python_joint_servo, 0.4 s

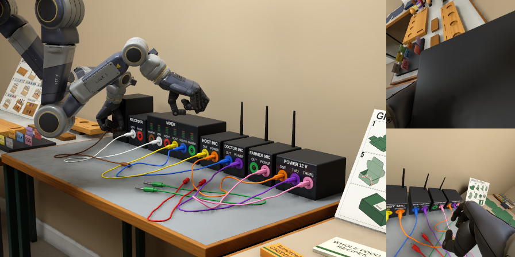R joints 65 -2 -16 127 12 -80 1, 358 -423 211, 24 4 -97, 71 -69 15, 12, tips 17 28 106, 17 66 107, 6 43 74, -10 40 66, -21 39 60. L joints -40 41 65 65 -58 -83 98, 517 226 35, 18 -23 -96, 32 -91 28, 9, tips 17 -30 106, 18 -64 108, 6 -43 74, -10 -40 66, -21 -39 60. Torso joints 682. Base. Camera -670 -1674 504, 62 76 -20, 77 -64 0
right.servo_j([1.132, -0.033, -0.280, 2.219, 0.216, -1.393, 0.016])
right.gripper.move(0.012)
right.move_thumb(0.017, 0.028, 0.106)
right.move_index(0.017, 0.066, 0.107)
right.move_middle(0.006, 0.043, 0.074)
right.move_ring(-0.010, 0.040, 0.066)
right.move_little(-0.021, 0.039, 0.060)
left.servo_j([-0.695, 0.712, 1.135, 1.133, -1.004, -1.451, 1.716])
left.gripper.move(0.009)
left.move_thumb(0.017, -0.030, 0.106)
left.move_index(0.018, -0.064, 0.108)
left.move_middle(0.006, -0.043, 0.074)
left.move_ring(-0.010, -0.040, 0.066)
left.move_little(-0.021, -0.039, 0.060)
torso.move(0.682)
base.move(0.000, 0.000, 0.000)

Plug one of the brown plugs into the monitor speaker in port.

right.servo_j([1.133, -0.033, -0.280, 2.221, 0.216, -1.396, 0.016])
right.move_little(-0.022, 0.039, 0.059)
left.servo_j([-0.720, 0.679, 1.089, 1.227, -0.953, -1.531, 1.692])
left.gripper.move(0.013)
left.move_thumb(0.019, -0.027, 0.107)
left.move_index(0.018, -0.066, 0.108)
left.move_middle(0.006, -0.044, 0.074)
left.move_little(-0.021, -0.039, 0.059)
